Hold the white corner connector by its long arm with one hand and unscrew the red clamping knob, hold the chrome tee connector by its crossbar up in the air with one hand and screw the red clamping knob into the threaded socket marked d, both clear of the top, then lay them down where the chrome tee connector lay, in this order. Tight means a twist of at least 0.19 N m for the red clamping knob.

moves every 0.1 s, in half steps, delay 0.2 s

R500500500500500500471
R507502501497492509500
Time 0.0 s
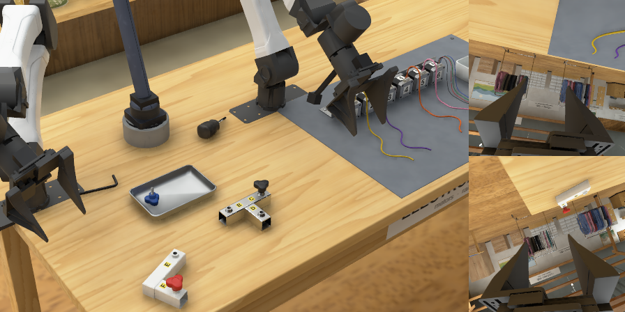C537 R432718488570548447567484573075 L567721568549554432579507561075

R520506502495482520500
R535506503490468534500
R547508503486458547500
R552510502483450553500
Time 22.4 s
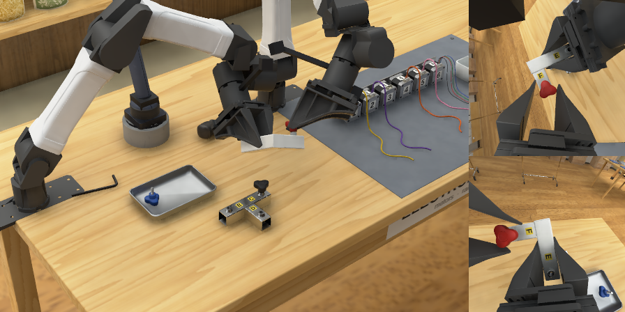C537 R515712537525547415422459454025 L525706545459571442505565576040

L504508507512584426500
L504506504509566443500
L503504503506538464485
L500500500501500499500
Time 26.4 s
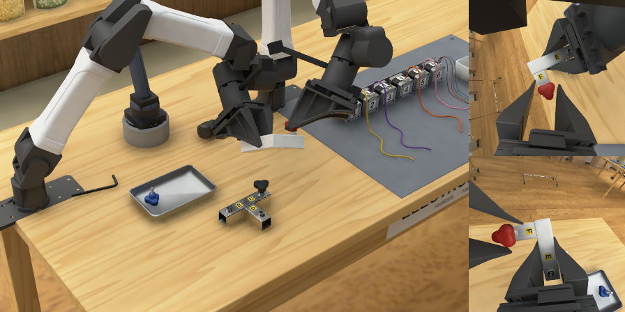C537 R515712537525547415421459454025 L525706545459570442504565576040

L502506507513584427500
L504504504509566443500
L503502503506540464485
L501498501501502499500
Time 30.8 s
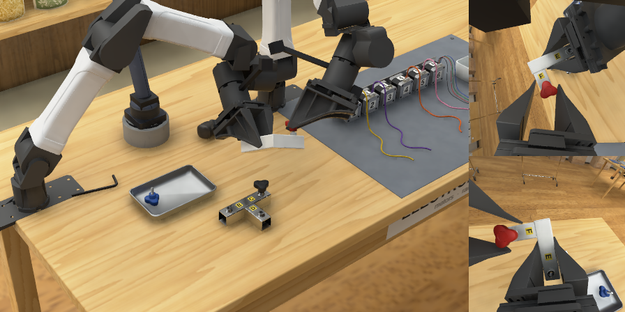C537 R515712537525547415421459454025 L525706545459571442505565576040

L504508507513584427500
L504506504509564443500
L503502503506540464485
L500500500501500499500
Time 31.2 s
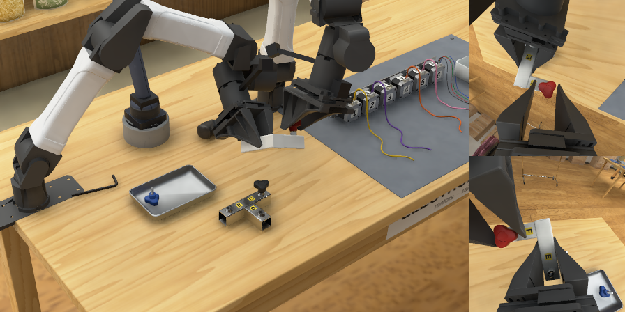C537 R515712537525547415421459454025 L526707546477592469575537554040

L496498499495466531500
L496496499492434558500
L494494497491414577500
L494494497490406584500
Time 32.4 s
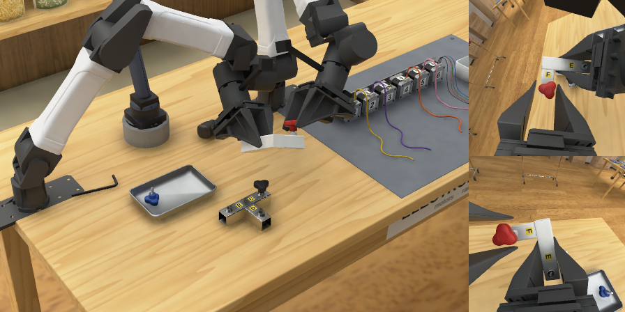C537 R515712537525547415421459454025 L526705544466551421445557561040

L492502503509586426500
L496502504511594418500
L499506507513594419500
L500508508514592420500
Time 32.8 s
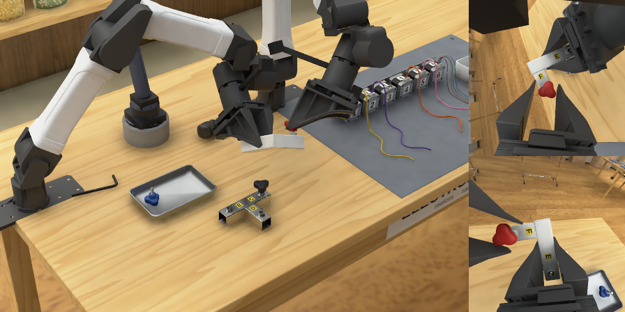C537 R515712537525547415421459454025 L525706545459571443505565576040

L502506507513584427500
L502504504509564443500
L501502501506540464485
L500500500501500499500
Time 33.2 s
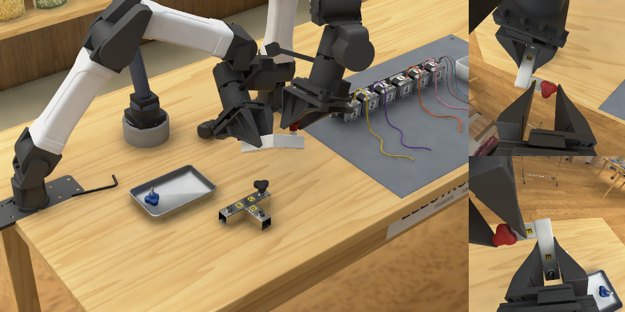C537 R515712537525547415421459454025 L525707546477592469575537554040

L497496497495464531500
L491494495491434560500
L490492493489414577500
L491492495488406587496
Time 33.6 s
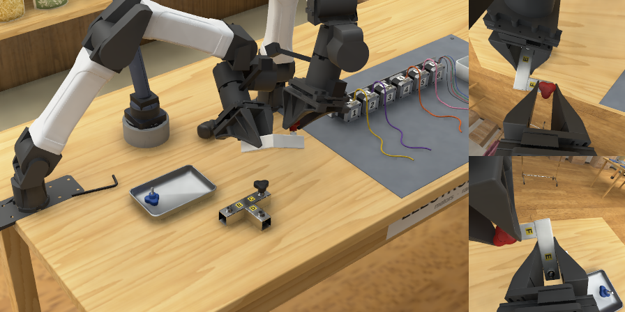C537 R515712537525547415421459454025 L526707546475591468570540559029

L494492495488406587500
L497494494487412581500
L498494496487420573500
L500496497488438557500
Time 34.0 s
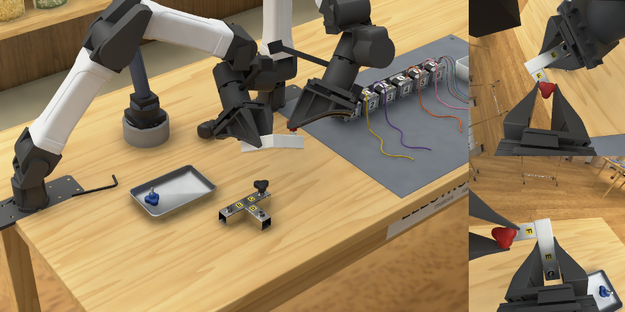C537 R515712537525547415421459454025 L526705545460568439491564576028

L500498500491464536512
L494500500497502500500
L492502500503538467500
L494500500506568440500
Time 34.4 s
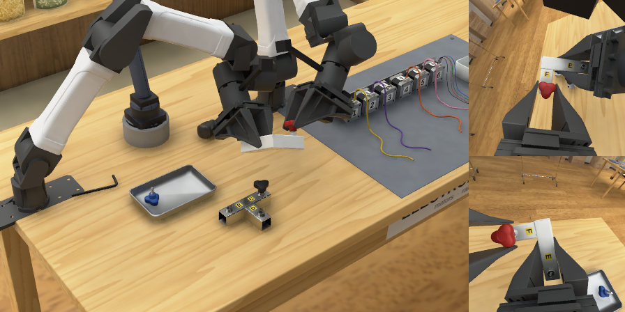C537 R515712537525547415421459454025 L526705545466551421444556561040

L496500502510586425500
L496504504511596418500
L497508509514596417500
L500510508513590422500
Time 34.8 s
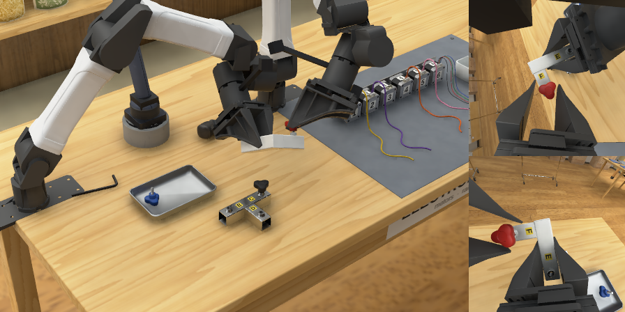C537 R515712537525547415421459454025 L525705544460571443505564576040

L502506507513582427500
L503504506509564443500
L502502504506544462500
L500502503503524479500
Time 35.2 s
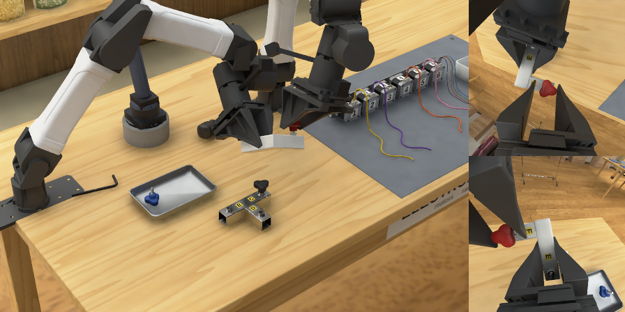C537 R515712537525547415421459454025 L525707546477592469575537555040

hold
hold
hold
L499500499498478520485
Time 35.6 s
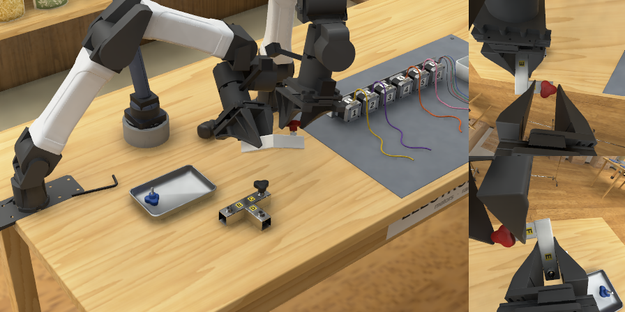C537 R515712537525547415421459454025 L526707546485595473586526543040

L498500496496454540500
L493498496491432563500
L488494495487416578500
L491492495486408585500
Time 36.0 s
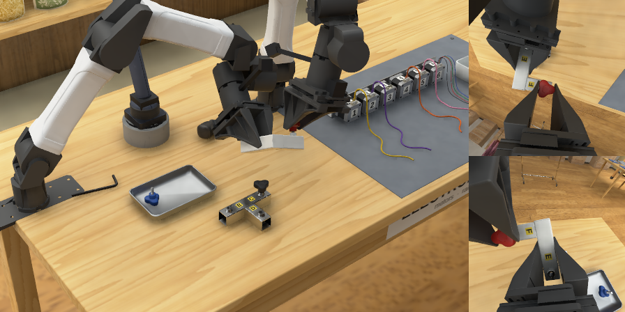C537 R515712537525547415421459454025 L526707546476591468570540559027

L494490495488406587500
L497492494487412581500
L498492496487418575500
L500494497489438558500
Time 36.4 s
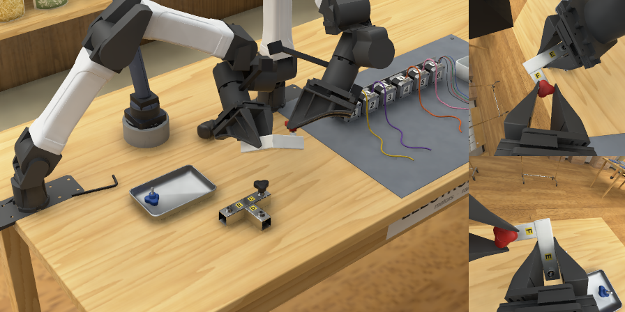C537 R515712537525547415421459454025 L525706545460568439492564577027

L501494499493462537513
L497498500499502501500
L494500500503538467500
L493500499506568440500
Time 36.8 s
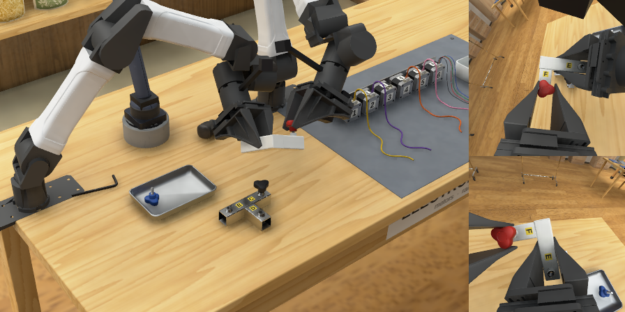C537 R515712537525547415421459454025 L526705545466552422444556561038

L499502501507584425500
L499506504510594419500
L499508507514596417500
L500510508514590420500
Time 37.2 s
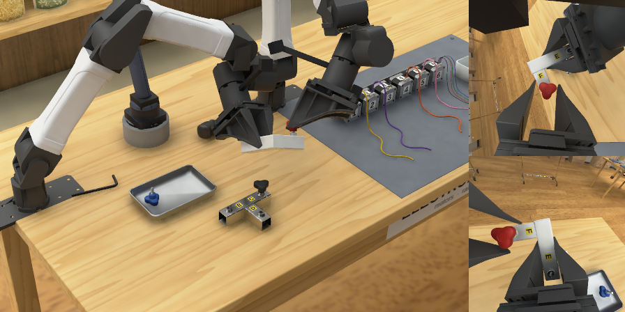C537 R515712537525547415421459454025 L525706545460571442505565576040

L502508507512582426500
L503504506509564443500
L503502500506542464485
L500500500501502499500
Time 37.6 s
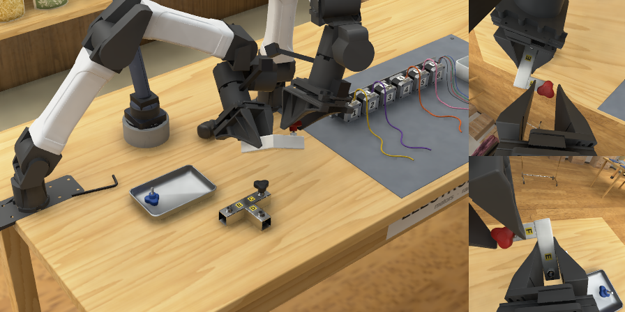C537 R515712537525547415421459454025 L526707546477592468575537555040

L496498499495466531500
L491496497492434561500
L491494495490414578496
L491492495489406585500
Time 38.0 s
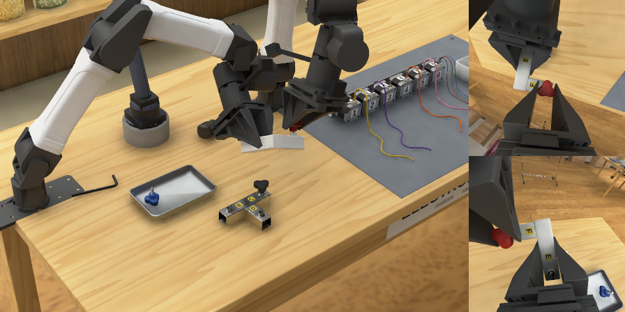C537 R515712537525547415421459454025 L526707546475591467571540558029

L493492496489406585500
L497492497487412581500
L499494499487420575500
L500496500489438558500
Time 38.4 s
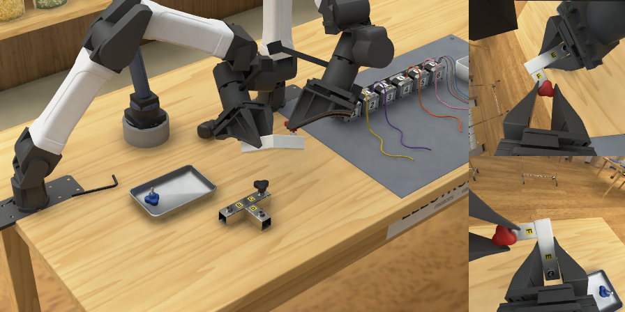C537 R515712537525547415421459454025 L525706545460568438491564576029

L500498503494464536511
L494500503499502501500
L492502503502538469500
L493504504508568442500
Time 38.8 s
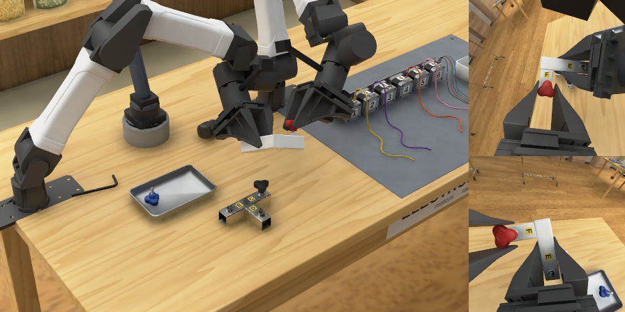C537 R515712537525547415421459454025 L526705545466552421444556561029

L490504505510588425500
L497504506513596419500
L499506507513596419500
L500508508513590422500
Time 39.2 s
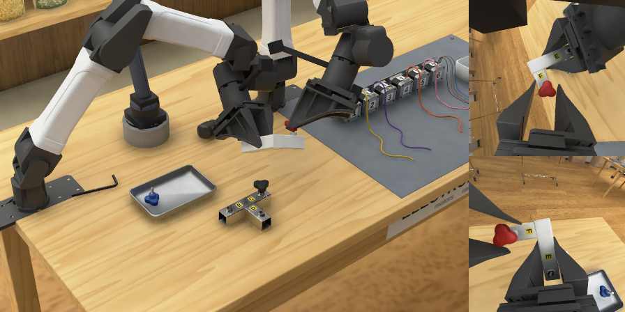C537 R515712537525547415421459454025 L525705545460571443505564576040

L502508507512584426500
L504506504509564443500
L503504503506540464485
L500500500501502499500
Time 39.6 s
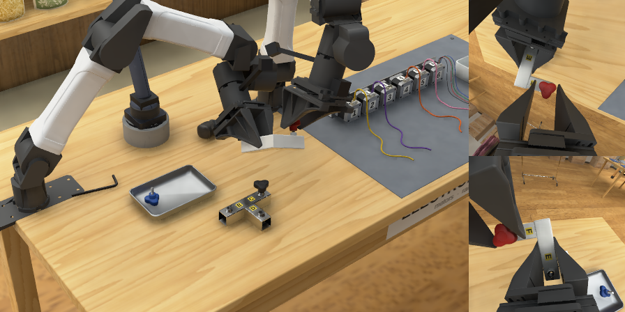C537 R515712537525547415421459454025 L526707546477592468575537554040

L497496497497466530500
L493494496492434558500
L493494496490414575500
L493492496489406585500
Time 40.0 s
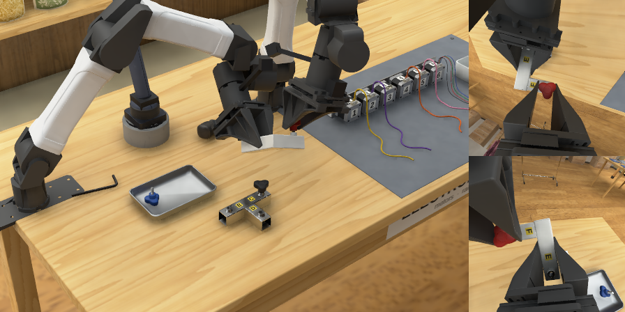C537 R515712537525547416421459454025 L526707546475591467571541558028

L494492495489406585500
L498492496489410582500
L500494497487418575500
L499494499489440558500
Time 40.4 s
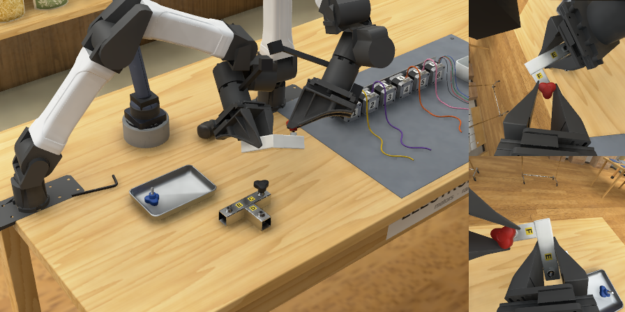C537 R515712537525547415421459454025 L526705545460568438491564576028

L497496500493464534512
L494498500497502500500
L496502502503538467500
L494502500506568440500
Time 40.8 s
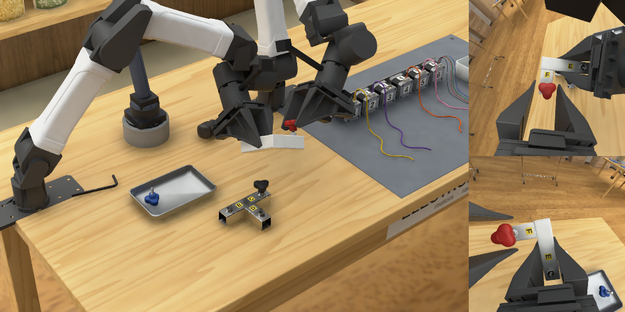C537 R515712537525547415421459454025 L526705545466552422444556561040

L494502503509588423500
L497506506511594418500
L499508507513594419500
L502510507514592420500
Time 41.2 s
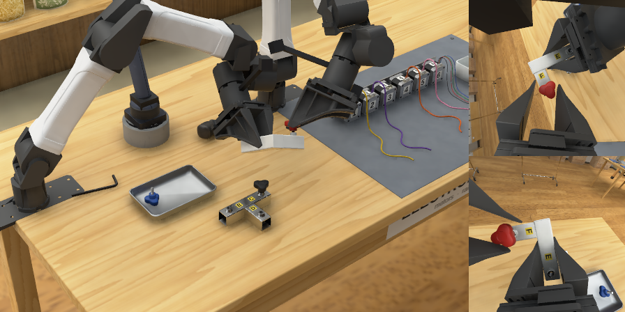C537 R515712537525547415421459454025 L525705545460571442505565576040

L503508506512584426500
L503506506509564443500
L502502504506540464485
L500500500501502499500
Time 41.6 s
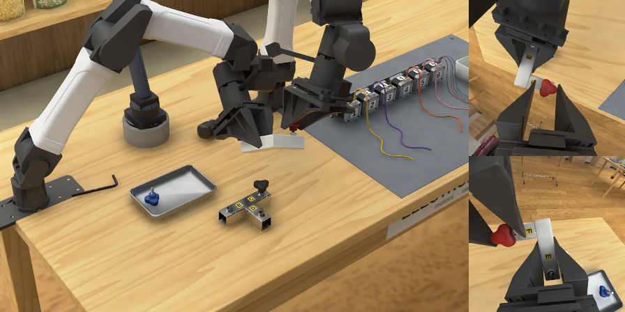C537 R515712537525547415421459454025 L526707546477592468575537554040

L497498497497466530500
L490496496492434558500
L490492496489414577500
L491492495488404587497
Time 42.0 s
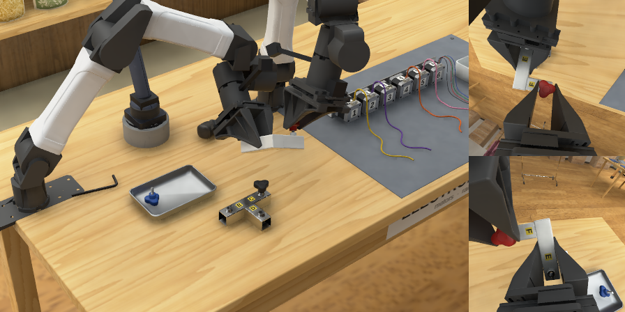C537 R515712537525547415421459454025 L526707546475591468571540558028

L493490493489406588497
L497490494487410584497
L498492496487418575497
L500492497489436558500
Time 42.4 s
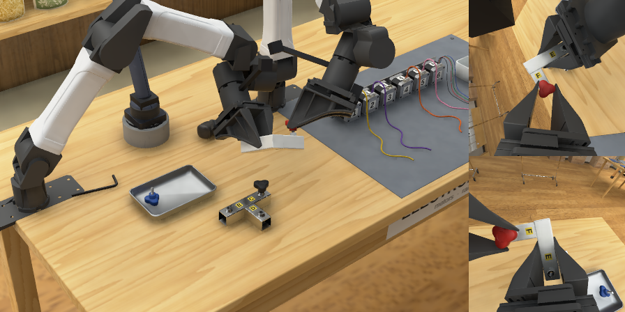C537 R515712537525547415421459454025 L526706545459568439492564577028

L499494499493458540512
L499496499495482520500
L499498501496496504500
hold
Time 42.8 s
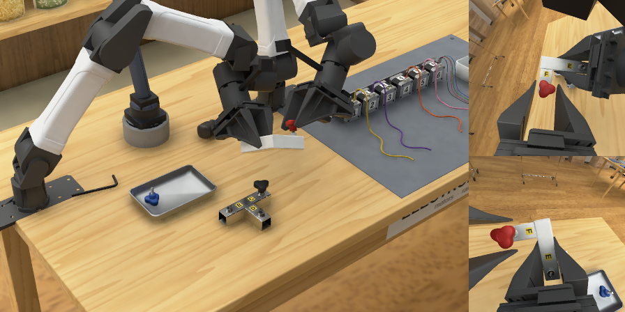C537 R515712537525547415421459454025 L526705545466551421441555560040

hold
hold
L496502502502522483500
L496504502506544462500
L496502499508568439500
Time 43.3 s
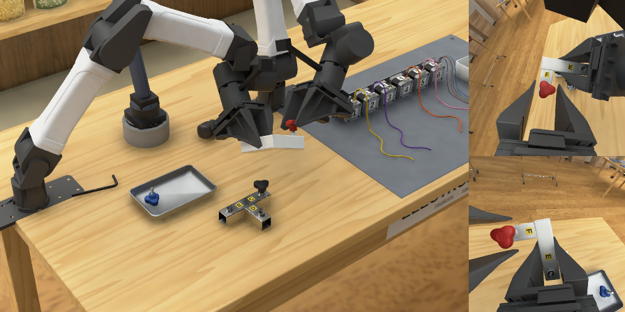C537 R515712537525547415421459454025 L526704545467550420441555559040

L497502503510584425500
L497504506511592420500
L497508509514596417500
L500510508514592420500
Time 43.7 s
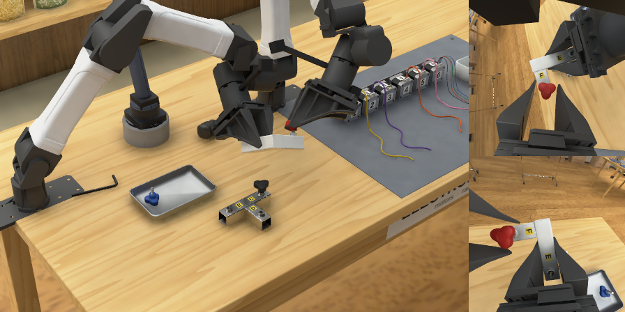C537 R515712537525547415421459454025 L525705545459568439494565576040

L503508506512586426500
L504506504508564445500
L503502500506538464485
L499500499501500499500
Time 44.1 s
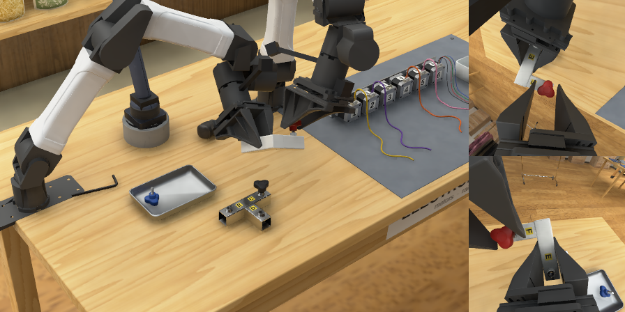C537 R515712537525547415421459454025 L525707546474591467570541558040

L497498497495466531500
L491496495491434560500
L491494492489414577496
L493492493489408585500
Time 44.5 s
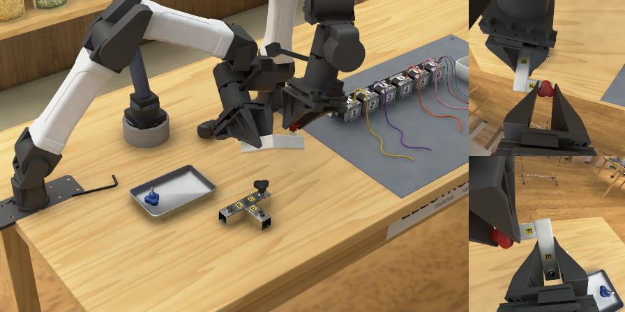C537 R515712537525547415421460454025 L526707546478593469576536554028

L496492493488406587500
L498492493486410583500
L500492494487418573500
L501494496489438556500
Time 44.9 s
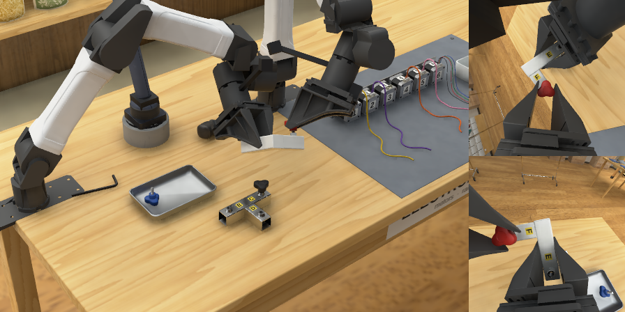C537 R515712537525547415421459454025 L525706545459571443502563577028

L501496499493464534512
L499498501497502500500
L494500503500538467500
L494500503505566442500
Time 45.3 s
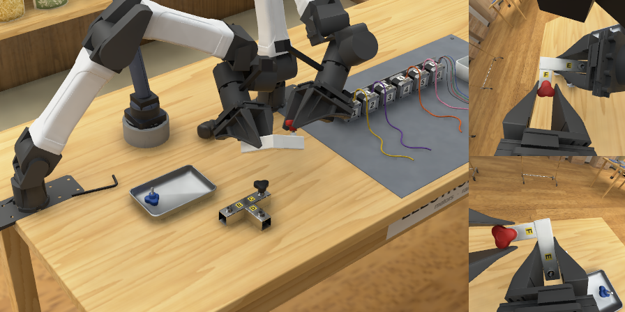C537 R515712537525547415421459454025 L526705545466552422444555562039

L496500502509586426500
L499504504511594418500
L499508507513594416500
L500510508514590420500
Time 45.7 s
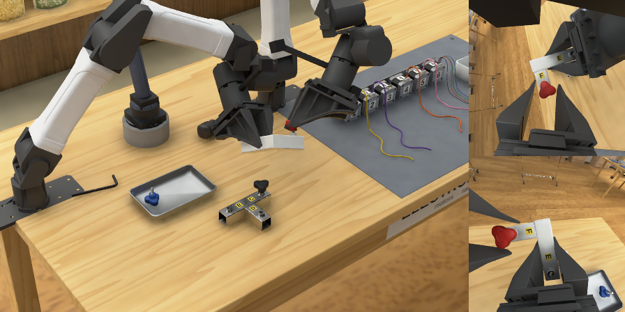C537 R515712537525547415421459454025 L525705545459568439494565576040

L503508506513584427500
L504506504509566443500
L503502503506542464485
L500500500501502499500
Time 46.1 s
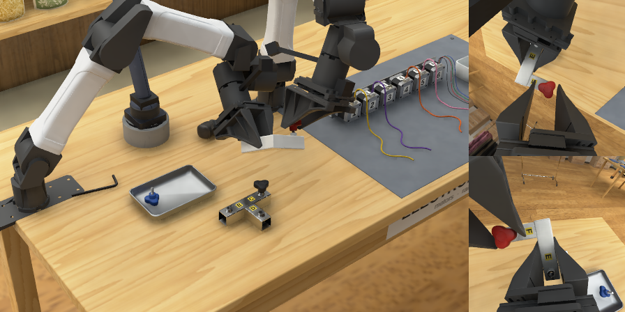C537 R515712537525547415421459454025 L526706546474591467569541559040

L497498497497464530500
L493496496492434558500
L494496495490414575500
L494494495489404585496
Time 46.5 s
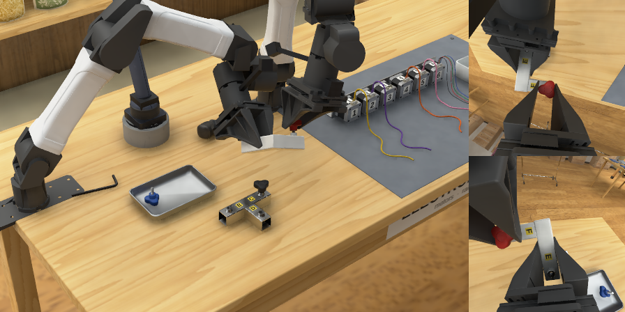C537 R515712537525547415421459454025 L526706546477592469576537554028

L494494495489406585500
L497494497489410582500
L500496500490418575500
L500496500491438560500
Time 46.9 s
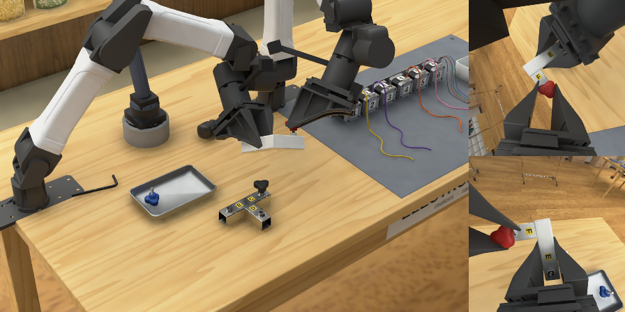C537 R515712537525547415421459454025 L525705545460571442503564577028

L499498501493464537512
L493502502499502501500
L492504503503538470500
L493500502506568443500
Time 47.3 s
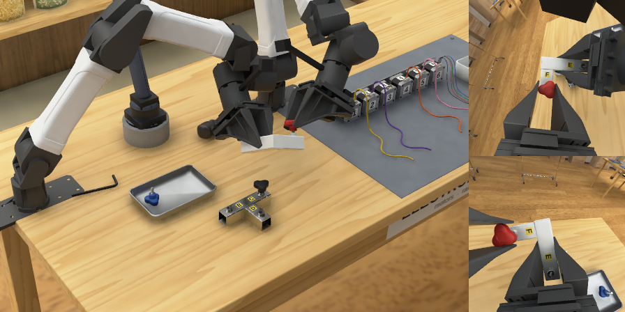C537 R515712537525547415421459454025 L526704544466552421444556561032

L492500503509586426500
L496502504510594419500
L499506507511594418500
L500508508514590420500
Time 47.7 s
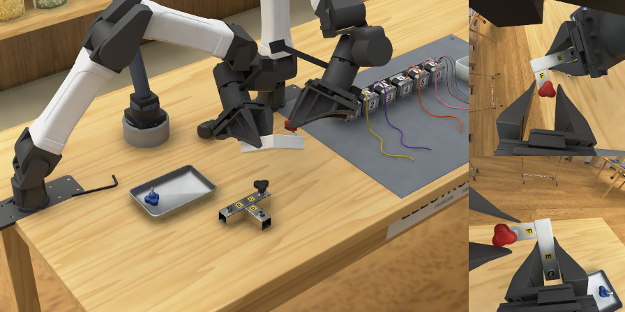C537 R515712537525547415421459454025 L525705545459568439494565576040

L502508507513584427500
L502504504509566443500
L504502501506540464485
L500500500501502499500
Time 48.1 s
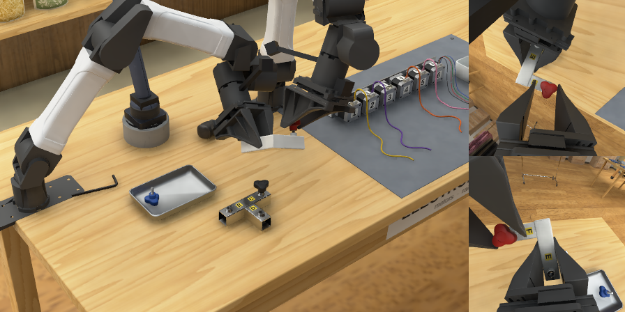C537 R515712537525547415421459454025 L525706546474591467570542559040

L496498496495466531500
L491496495492434558500
L491494495489414577500
L491492495489406585496
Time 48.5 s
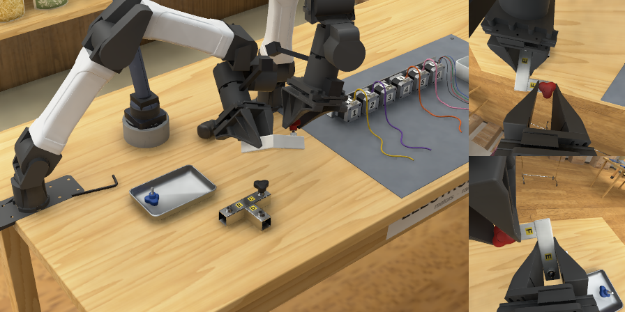C537 R515712537525547415421459454025 L526706546477592469576536554028

L493492496488406587500
L497494497487412581500
L497496497487420575500
L499498499489438558500
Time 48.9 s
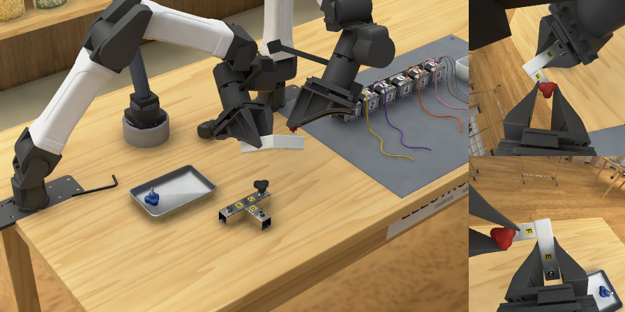C537 R515712537525547415421459454025 L526705545460571442502564577028

L497500500493464534512
L494502500497504500500
L493504502503538467500
L493502502508568442500
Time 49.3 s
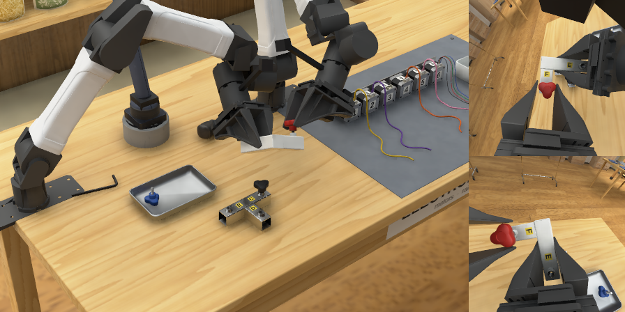C537 R515712537525547415421459454025 L526704545466551421444556561040

L499502504510586425500
L499504504511594418500
L499508507513596416500
L500508506513590422500
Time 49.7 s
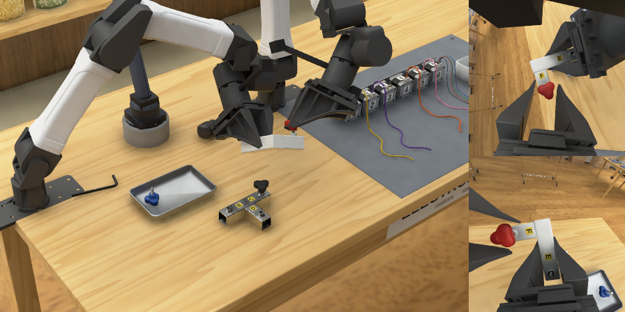C537 R515712537525547415421459454025 L525705545459568439493565576040

L503506506512584426500
L502504504509564443500
L502502504507544460500
L501502501505522480500
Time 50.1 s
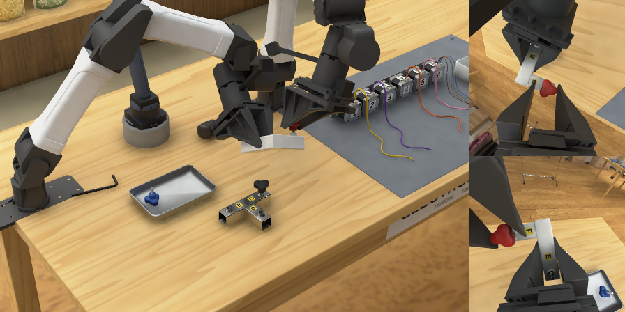C537 R515712537525547415421459454025 L525706546474591467570541558040

L501500499501510493500
hold
hold
L499500499498478517485
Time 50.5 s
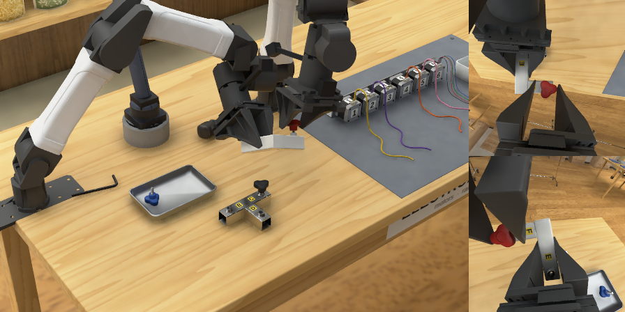C537 R515712537525547415421459454025 L526707546485595473586526543040

L497498497496454540500
L496496499491430563500
L490492496487414578500
L491490495486406585500
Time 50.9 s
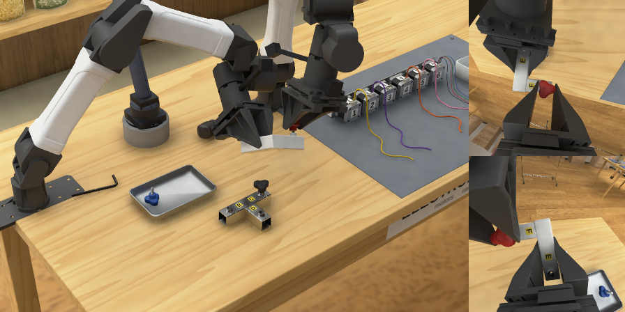C537 R515712537525547415421459454025 L526707546479593470576535555028

L494488495488406587496
L497488494487410584500
L498488496487418575500
L500490497489436558500
